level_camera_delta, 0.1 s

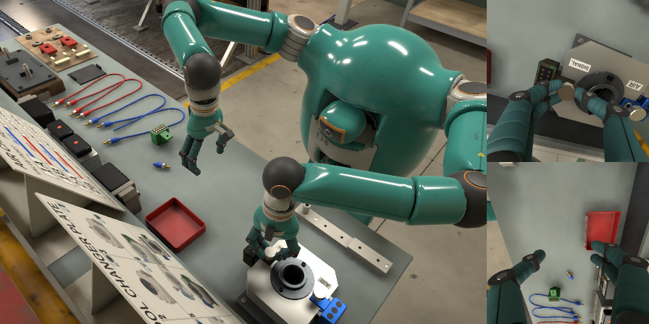R -63 616 613, 0 100 0, -67 0 -75, 69, tips 0 -44 146, 12 43 147, -12 43 147. L 85 688 405, 0 100 -1, 90 -1 -43, 15, tips 0 17 145, 12 -16 146, -12 -15 146. Base. Camera 803, 3 72 70, 100 -4 0

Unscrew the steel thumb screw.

R500500500500500500501t500500500i500500500m500500500 L500500501500503500487t500497499i500503499m500503499 B500500500
